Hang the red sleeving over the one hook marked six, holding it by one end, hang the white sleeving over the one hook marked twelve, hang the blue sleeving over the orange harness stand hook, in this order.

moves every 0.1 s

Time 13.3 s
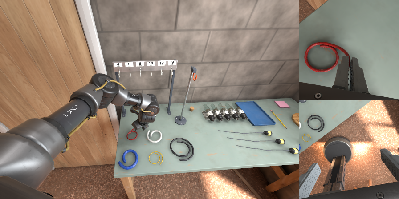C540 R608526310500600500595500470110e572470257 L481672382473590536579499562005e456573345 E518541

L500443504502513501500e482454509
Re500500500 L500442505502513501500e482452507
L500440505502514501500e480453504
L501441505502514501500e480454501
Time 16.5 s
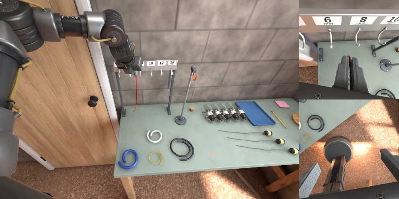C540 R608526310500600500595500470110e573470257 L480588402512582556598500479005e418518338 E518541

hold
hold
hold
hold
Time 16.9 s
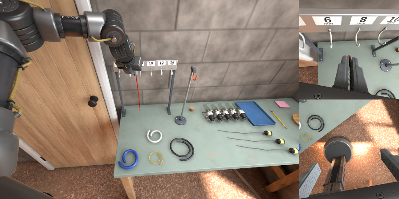C540 R608526310500600500595500470110e573470257 L480588402512582556598500479005e418518338 E518541

hold
hold
hold
hold
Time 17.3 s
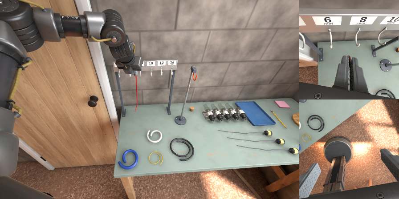C540 R608526310500600500595500470110e573470257 L480588402512582556598500479005e418518338 E518541

hold
hold
hold
hold
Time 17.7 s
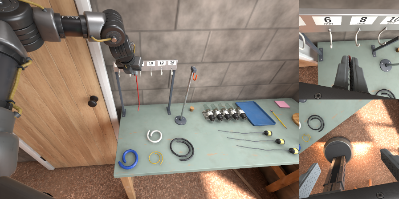C540 R608526310500600500595500470110e573470257 L480588402512582556598500479005e418518338 E518541

hold
hold
hold
hold
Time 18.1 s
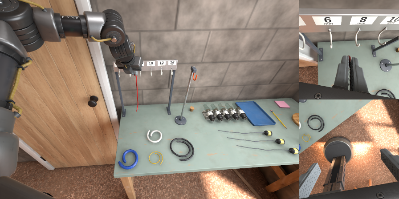C540 R608526310500600500595500470110e573470257 L480588402512582556598500479005e418518338 E518541

hold
hold
hold
hold
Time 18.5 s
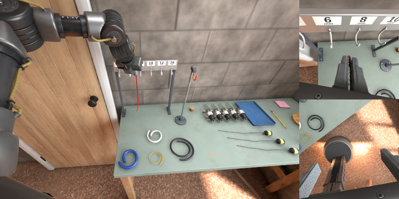C540 R608526310500600500595500470110e573470257 L480588402512582556598500479005e418518338 E518541

hold
hold
hold
hold
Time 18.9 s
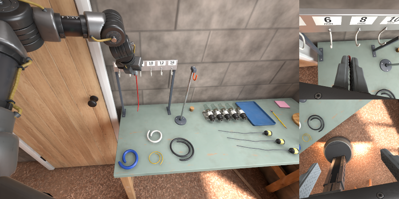C540 R608526310500600500595500470110e573470257 L480588402512582556598500479005e418518338 E518541

hold
hold
hold
hold
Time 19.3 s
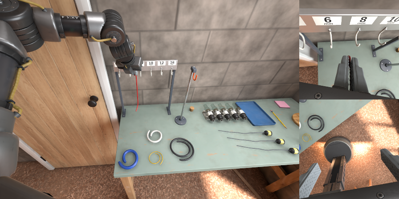C540 R608526310500600500595500470110e573470257 L480588402512582556598500479005e418518338 E518541

hold
hold
hold
hold
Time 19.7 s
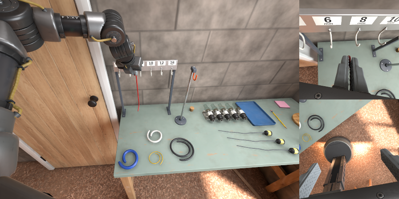C540 R608526310500600500595500470110e573470257 L480588402512582556598500479005e418518338 E518541

hold
hold
hold
hold
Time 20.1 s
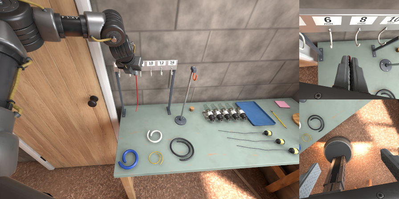C540 R608526310500600500595500470110e573470257 L480588402512582556598500479005e418518338 E518541

hold
hold
hold
hold
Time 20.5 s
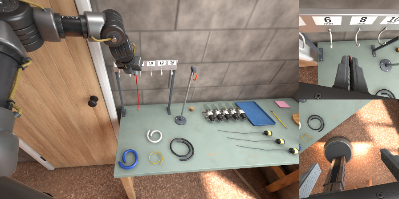C540 R608526310500600500595500470110e573470257 L480588402512582556598500479005e418518338 E518541

L498500509
L496500518
L492501528
L487501530500500501500
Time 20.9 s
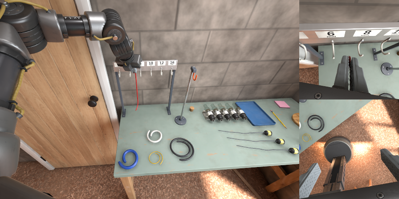C540 R608526310500600500595500470110e573470257 L478588410512582556598500479005e419519339 E518541

L477502521
L470501508
L466502495
L469504486
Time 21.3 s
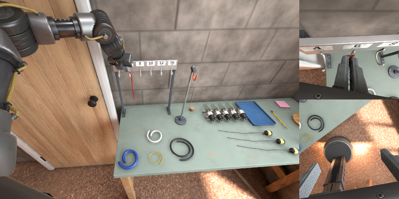C540 R608526310500600500595500470110e573470257 L467589412512582556598500479005e413521338 E518541

L480510476e473501491
L493517470e481502494
L502526471500500500500e489508499
L503535477501499500500e493516503
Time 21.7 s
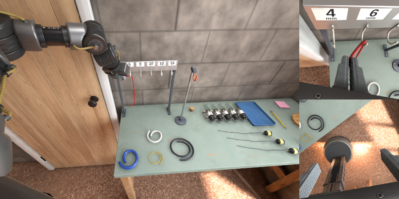C540 R608526310500600500595500470110e572470257 L464597402512582557598500479005e404523336 E518541

L502542487e497521506
L501545494502500499500e499524507
L501546496502501499500
L501545496503500499500
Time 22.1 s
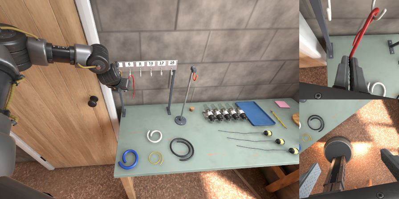C540 R607526310500600500595500470110e572470257 L464614399512580559598500480005e404532338 E518541

L501535497
L501525498
L501512499
hold
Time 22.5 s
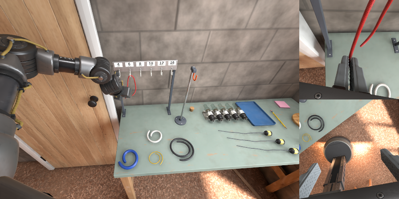C540 R608526310500600500595500470110e572470257 L465623398512579560598500480005e404539340 E518541

hold
hold
hold
L500500500
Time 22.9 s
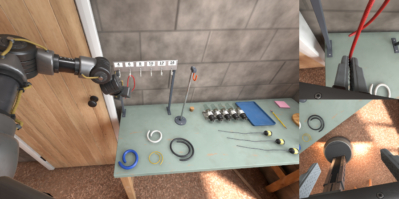C540 R608526310500600500595500470110e572470257 L465623398512579560598500480005e404539340 E518541

hold
hold
hold
hold
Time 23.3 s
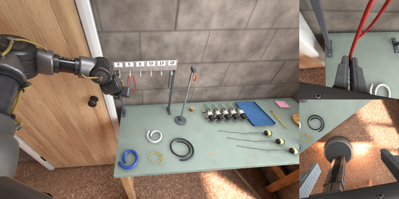C540 R608526310500600500595500470110e572470257 L465623398512579560598500480005e404539340 E518541

hold
hold
hold
hold
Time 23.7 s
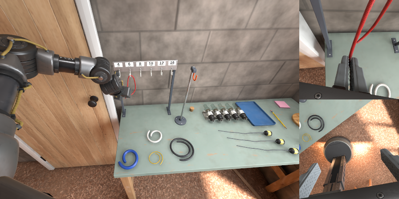C540 R608526310500600500595500470110e572470257 L465623398512579560598500480005e404539340 E518541

hold
hold
hold
hold
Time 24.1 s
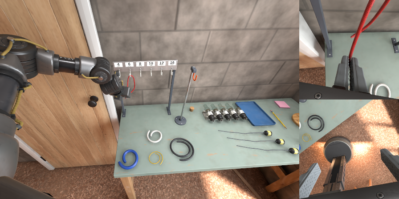C540 R608526310500600500595500470110e572470257 L465623398512579560598500480005e404539340 E518541

hold
hold
hold
hold
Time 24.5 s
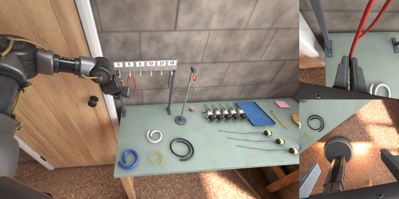C540 R608526310500600500595500470110e572470257 L465623398512579560598500480005e404539340 E518541

hold
hold
hold
hold
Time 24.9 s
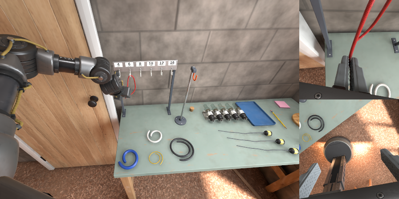C540 R608526310500600500595500470110e572470257 L465623398512579560598500480005e404539340 E518541

hold
hold
hold
hold
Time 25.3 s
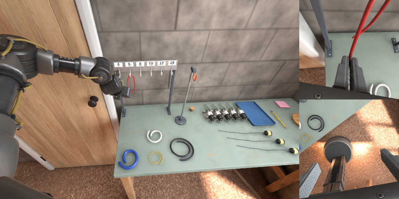C540 R608526310500600500595500470110e572470257 L465623398512579560598500480005e404539340 E518541

hold
hold
hold
hold
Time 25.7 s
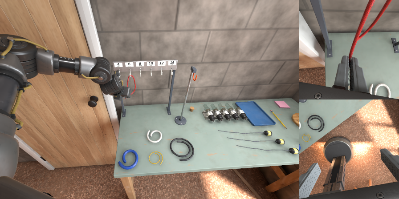C540 R608526310500600500595500470110e572470257 L465623398512579560598500480005e404539340 E518541

hold
hold
hold
hold
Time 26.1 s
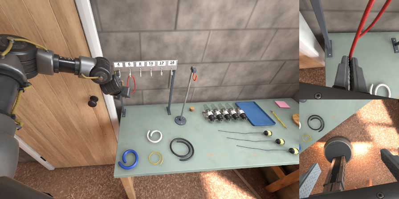C540 R608526310500600500595500470110e572470257 L465623398512579560598500480005e404539340 E518541

hold
hold
hold
hold
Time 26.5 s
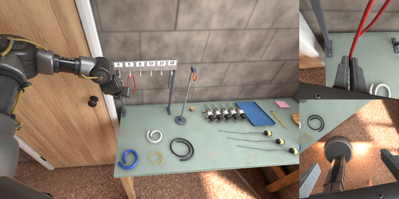C540 R608526310500600500595500470110e572470257 L465623398512579560598500480005e404539340 E518541

hold
L500500500501500500523
hold
hold
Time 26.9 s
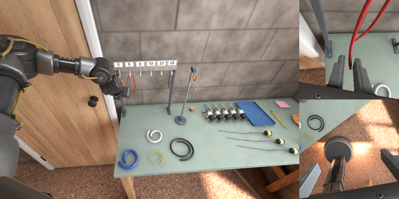C540 R608526310500600500595500470110e572470257 L465623398512579561598500480023e404539340 E518541

L500500499
hold
L499499493
L499498484500501500500
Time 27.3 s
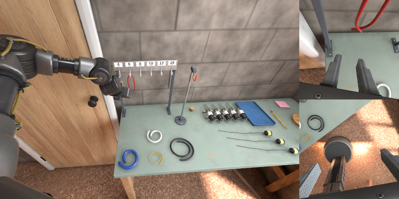C540 R608526310500600500595500470110e572470257 L465623398512579561598500480028e403539339 E518541

L500499472500502500500
L503502464499504500503e495496497
L513514465498509501500
L525527472497514502505
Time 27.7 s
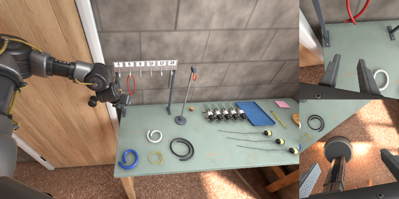C540 R608526310500600500595500470110e573470257 L468626384517580558596501472033e402539339 E518541

L534539482495517503500
L538542489495518503503
L538543492495519503500
L538543490495519503500e527526509
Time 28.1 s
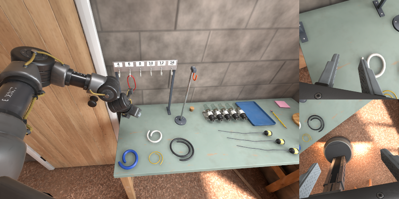C540 R608526310500600500595500470110e572470257 L480640380525584549588502452036e410549343 E518541

L537543490495519502500e530524508
L537543490495520502504
L536541491496519502500
L534539491496518503500
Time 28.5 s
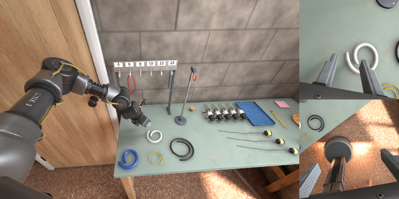C540 R608526310500600500595500470110e572470257 L495657376533588536572501431040e422559347 E518541

L527530493497514502500
L519521495497510501500
L510511497
hold
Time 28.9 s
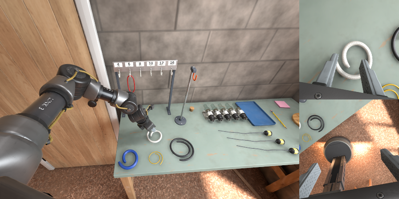C540 R607526310500600500595500470110e572470257 L503667374535590527561500421040e431565347 E518541

hold
hold
hold
hold
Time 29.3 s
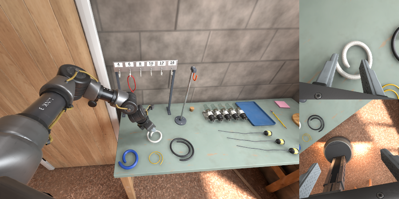C540 R608526310500600500595500470110e572470257 L503667374535589527561500421040e431565347 E518541

hold
hold
hold
hold
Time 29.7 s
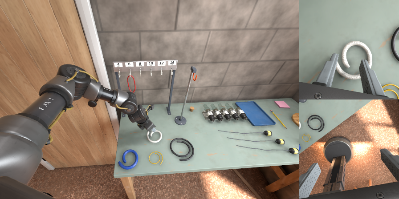C540 R608526310500600500595500470110e572470257 L503667374535589527561500421040e431565347 E518541

hold
hold
hold
hold
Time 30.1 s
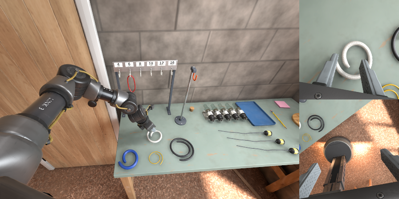C540 R608526310500600500595500470110e572470257 L503667374535589527561500421040e431565347 E518541

hold
hold
hold
hold
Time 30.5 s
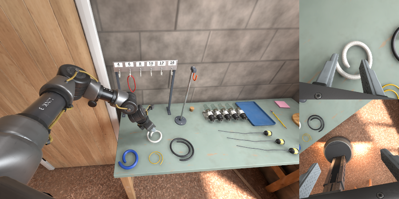C540 R608526310500600500595500470110e572470257 L503667374535589527561500421040e431565347 E518541

hold
hold
hold
L504505503500503500500
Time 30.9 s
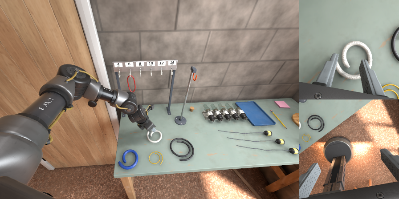C540 R608526310500600500595500470110e572470257 L503667374535589527561500421040e431565347 E518541

L508511506500505500500e507512499
L513519510500507501500e513520498
L515523512500508501500e517523497
L514523511500508500500e519520497
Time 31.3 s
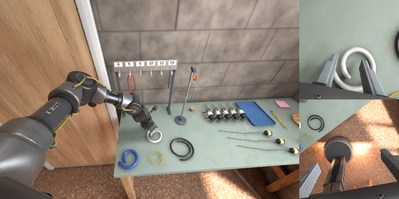C540 R608526310500600500595500470110e573470257 L508674378537590523553500415040e436572346 E518541

L510519508500506500500
L505516503
L503514501
L500513500
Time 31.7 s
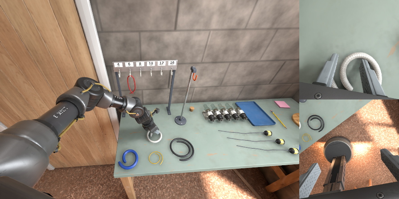C540 R608526310500600500595500470110e572470257 L510681380538590522550500413040e441577345 E518541

L500512501
hold
L500503500
hold
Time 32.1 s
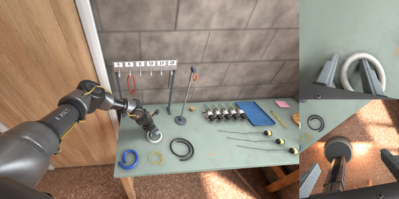C540 R608526310500600500595500470110e572470257 L510684380538590522550500413040e442580344 E518541

L500500499500501500497
hold
L500500500500500500497
hold
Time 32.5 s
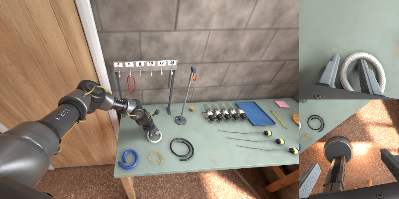C540 R608526310500600500595500470110e572470257 L511684380538590522550500413034e442580345 E518541

L500500500500500500497
hold
L500499500500500500497
hold
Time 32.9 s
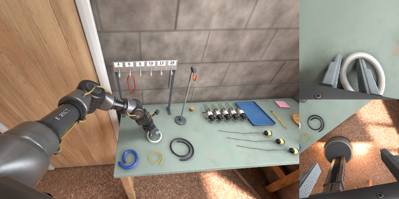C540 R608526310500600500595500470110e572470257 L511684380538590522549500413028e442580345 E518541

L500500500500500500497
hold
L500500500500500500497
hold
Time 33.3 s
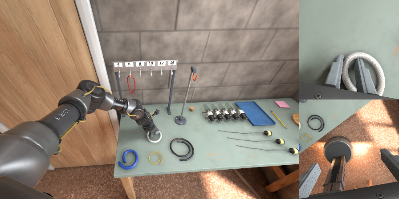C540 R608526310500600500595500470110e572470257 L511684380538590522549500413022e442580345 E518541

L499500500500500500497
hold
L500500500500500500497
hold
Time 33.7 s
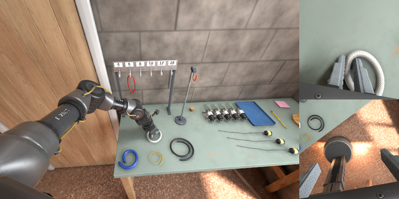C540 R608526310500600500595500470110e572470257 L510684380538590522549500413016e442580345 E518541

L500500500500500500497
hold
L500500500500500500497
hold
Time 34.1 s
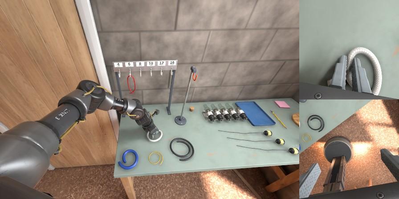C540 R608526310500600500595500470110e572470257 L510684380538590522549500413011e442580345 E518541

L500500499500500500497
hold
hold
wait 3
L500490501501498499500
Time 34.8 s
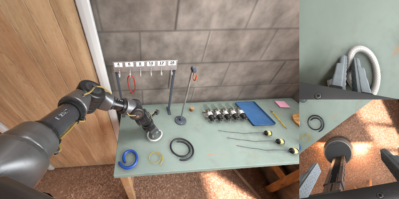C540 R608526310500600500595500470110e572470257 L510684380538590522549500413010e442580345 E518541

L501479502501496499500
L502462505502493499500
L503452505501492499500
L502444506502490498500
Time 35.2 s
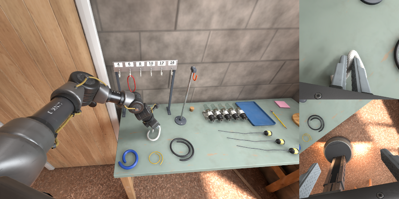C540 R608526310500600500595500470110e572470257 L511671381537589527556501417010e438572346 E518541

L503442506502490498500
L503440507502489498500e493460504
Re500500499 L503440508502490498500
L504440510502489498500
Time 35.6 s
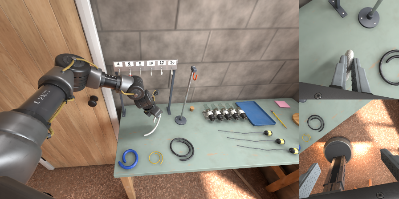C540 R608525310500600500595500470110e573470256 L512647384536587534567501426010e434556348 E518541

L505442511502490499500
L507443513501490499500
L509442516502490498500
L510444519502489498500
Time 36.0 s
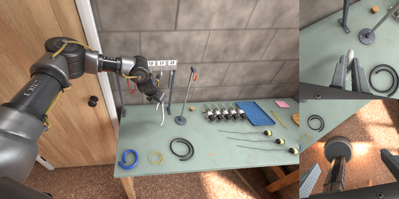C540 R607526310500600500595500470110e573470257 L515622390533584542578501438010e436543347 E518541

L511445521502490499500
L512446523502490499500
L512446524502490499500e522468492
L512448524502490498500
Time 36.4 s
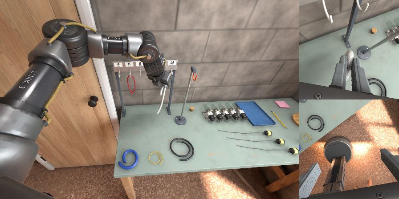C540 R608526310500600500595500470110e572470257 L519601399528583549586501449010e443531345 E518541

L511452522502491499500
L509464517501493499500
L506474512501495499500
L503487507
